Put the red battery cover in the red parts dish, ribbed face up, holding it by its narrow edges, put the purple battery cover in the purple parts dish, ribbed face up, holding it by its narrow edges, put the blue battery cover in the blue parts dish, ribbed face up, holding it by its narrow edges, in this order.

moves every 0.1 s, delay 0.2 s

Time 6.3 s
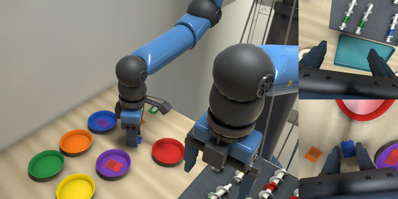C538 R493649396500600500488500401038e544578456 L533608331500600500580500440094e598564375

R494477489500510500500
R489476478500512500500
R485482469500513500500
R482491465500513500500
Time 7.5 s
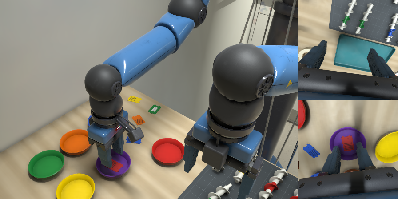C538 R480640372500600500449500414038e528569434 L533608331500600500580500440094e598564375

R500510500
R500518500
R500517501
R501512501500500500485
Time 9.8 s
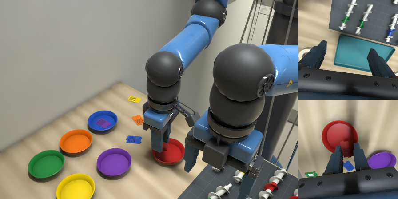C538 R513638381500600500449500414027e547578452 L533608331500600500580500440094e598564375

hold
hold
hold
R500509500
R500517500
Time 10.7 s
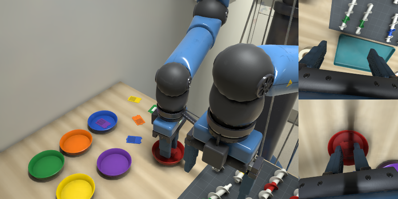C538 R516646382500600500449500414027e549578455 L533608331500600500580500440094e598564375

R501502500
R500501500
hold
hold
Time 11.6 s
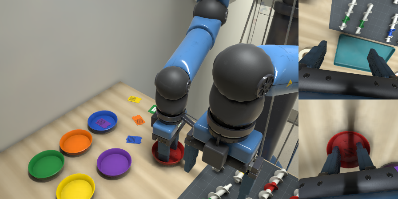C538 R516647382500600500449500414038e549578455 L533608331500600500580500440094e598564375

R470481519500502500500
R462486524500503500500
R459492526500503500500
R458496526500502501500
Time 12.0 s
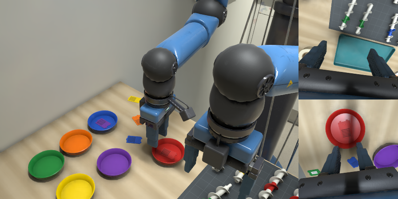C538 R507638388500600500446500416038e548579457 L533608331500600500580500440094e598564375

R458497526501502501500
R458499526501503500500
R459502526
R460504525500502501500
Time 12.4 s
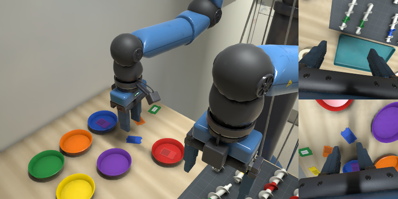C538 R488636400501600500442500418038e545578458 L533608331500600500580500440094e598564375

R464505523500503501500
R473507517
R483508511501502501500
R492505505
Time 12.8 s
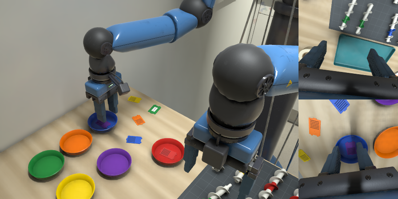C538 R472638411501600499439500421038e538577457 L533608331500600500580500440094e598564375

hold
hold
hold
R500509499
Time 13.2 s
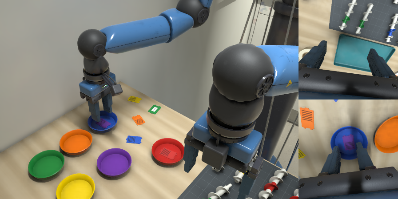C538 R469640413500600500438500421038e536577456 L533608331500600500580500440094e598564375

R499518498
R499517498
R500512499500500500485
R500506500
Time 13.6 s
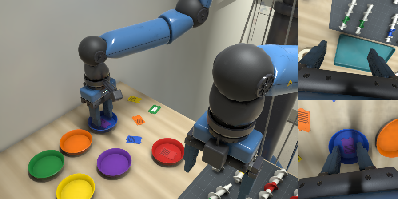C538 R469646412500600500438500421038e535577456 L533608331500600500580500440094e598564375

R500502500
hold
hold
hold
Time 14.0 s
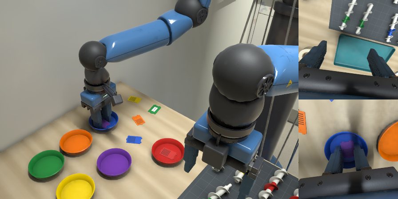C538 R468648412500600500438500421027e534576455 L533608331500600500580500440094e598564375

R500500500500500500494
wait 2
R500491500
R501482496
R505478484
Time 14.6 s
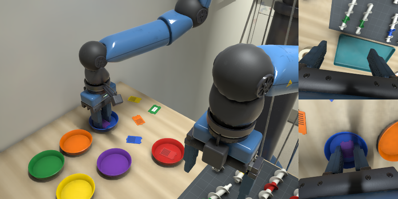C538 R468648412500600500438500421027e534576455 L533608331500600500580500440094e598564375

R510478471
R513484462
R514491457
R514496456
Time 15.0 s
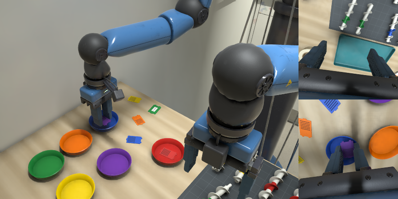C538 R471639405500600500438500421027e534576453 L533608331500600500580500440094e598564375

R513499457
R513502459
R512505463
R509507473
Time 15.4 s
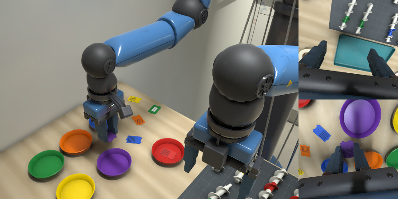C538 R477637386500600501438501421027e531573444 L533608331500600500580500440094e598564375

R506508483
R503505492
hold
hold
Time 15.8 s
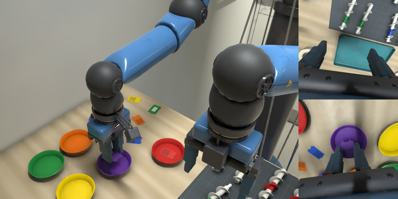C538 R481640373500600501438501421027e529569435 L533608331500600500580500440094e598564375

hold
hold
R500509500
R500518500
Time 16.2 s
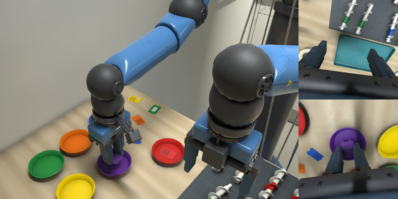C538 R481640373500600500438500421027e529569435 L533608331500600500580500440094e598564375

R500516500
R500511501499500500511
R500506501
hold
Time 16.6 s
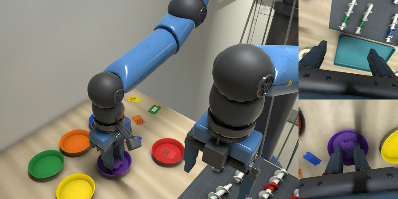C538 R481646373500600500438500421027e528568434 L533608331500600500580500440094e598564375

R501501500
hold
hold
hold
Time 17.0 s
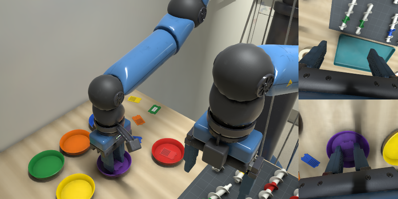C538 R481647373500600500438500421027e528568434 L533608331500600500580500440094e598564375

R500500500
hold
hold
R500491501500495500500
R501482502500490500500
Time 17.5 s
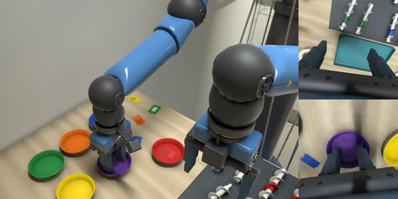C538 R481648373500600500438500421038e528568434 L533608331500600500580500440094e598564375

R506477511500487500500
R511477521500485500500
R515484530500484500500
R518492535501483500500
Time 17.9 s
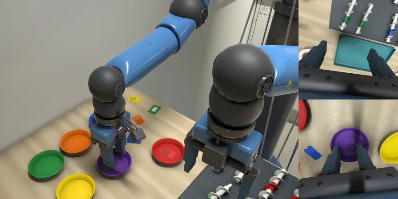C538 R482641375500600500449500414038e531571438 L533608331500600500580500440094e598564375

R518500536501483500500
R516505532500484500500
R512509523500487500500
R507510513501490500500
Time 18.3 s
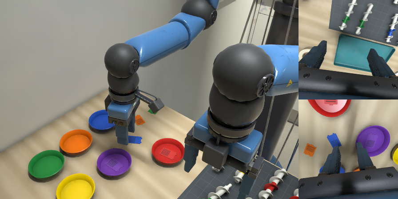C538 R489637389500600500473500404038e540577451 L533608331500600500580500440094e598564375

R503506506501494500500
hold
hold
hold
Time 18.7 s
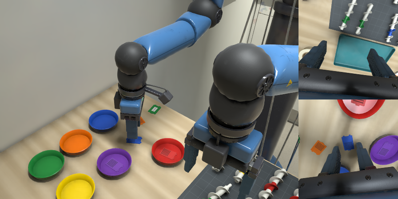C538 R493640396500600500488500401038e545578457 L533608331500600500580500440094e598564375

R500511500
R499521500
R499519500
R500513499500500500485
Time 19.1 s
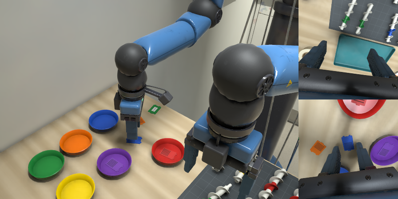C538 R493642396500600500488500401038e545578457 L533608331500600500580500440094e598564375

R500507500
R500503500
hold
hold
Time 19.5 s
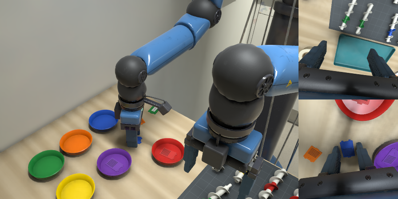C538 R493649396500600500488500401038e544578456 L533608331500600500580500440094e598564375

hold
R501500501500500500494
hold
hold
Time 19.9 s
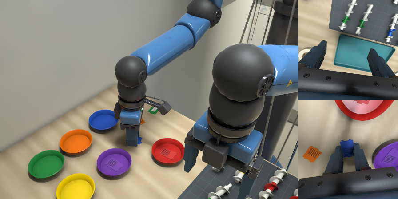C538 R493649396500600500488500401027e544578456 L533608331500600500580500440094e598564375

hold
R499491500
R497482502
R488477509
R478476516
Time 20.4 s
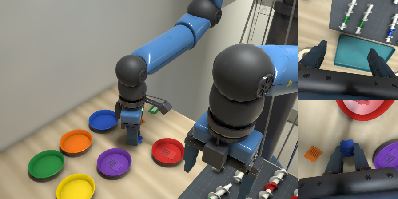C538 R493647396500600500488500401027e544578456 L533608331500600500580500440094e598564375

R470482521
R466490524
R466498524
R469503523
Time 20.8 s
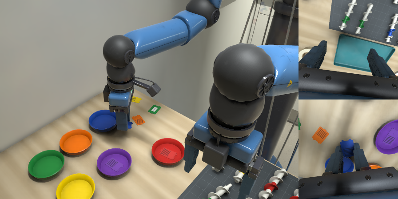C538 R484638402500600500488500401027e542578457 L533608331500600500580500440094e598564375

R478507517
R487508510
R494505504
hold
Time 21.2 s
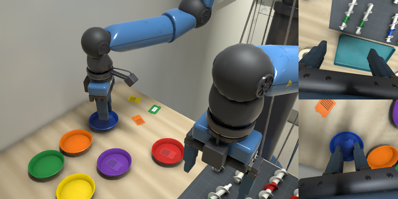C538 R471639412500600500488500401027e537577457 L533608331500600500580500440094e598564375

hold
hold
hold
R500509500
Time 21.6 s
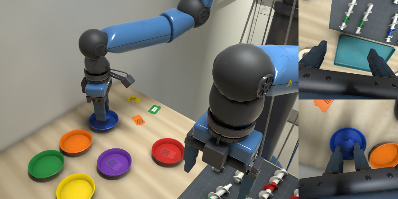C538 R469640413500600500488500401027e536577457 L533608331500600500580500440094e598564375

R500518500
R500517500
R500511500500500500511
R500506500
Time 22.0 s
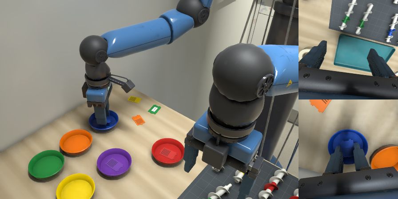C538 R469645413500600500488500401027e536577456 L533608331500600500580500440094e598564375

R500502500
hold
hold
hold
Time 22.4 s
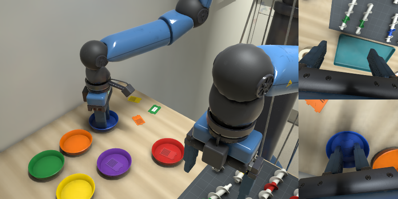C538 R469648413500600500488500401035e535577456 L533608331500600500580500440094e598564375

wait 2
R501489500
R502477501
R507466505
R513460509500500500528
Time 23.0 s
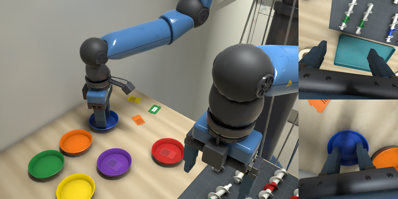C538 R469644413500600500488500401038e536577456 L533608331500600500580500440094e598564375

R518460513
R521464514500500499540
R517472511500500499540
R510481507500500500540
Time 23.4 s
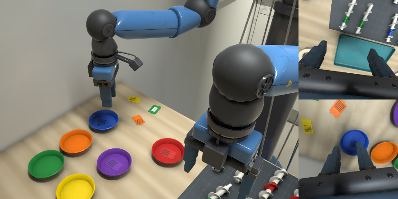C538 R476628417499600500488500401038e541578460 L533608331500600500580500440094e598564375

R504490503500500500540
R501497501501500499527
hold
hold
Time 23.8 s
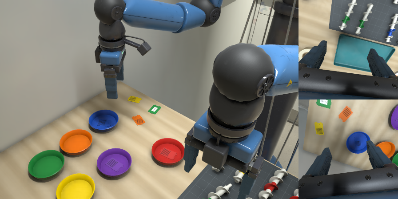C538 R480620420500600500488500401088e545579463 L533608331500600500580500440094e598564375

R501500500
hold
hold
hold
hold
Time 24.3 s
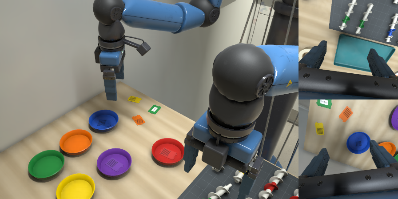C538 R480620420500600500488500401093e545579462 L533608331500600500580500440094e598564375

hold
hold
hold
hold
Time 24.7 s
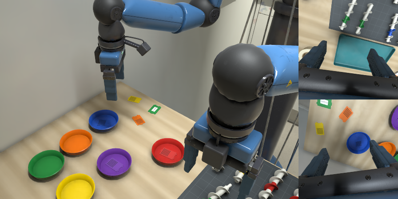C538 R480620420500600500488500401093e545579462 L533608331500600500580500440094e598564375

hold
hold
hold
hold
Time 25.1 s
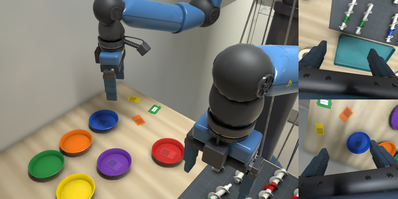C538 R480620420500600500488500401093e545579462 L533608331500600500580500440094e598564375

done
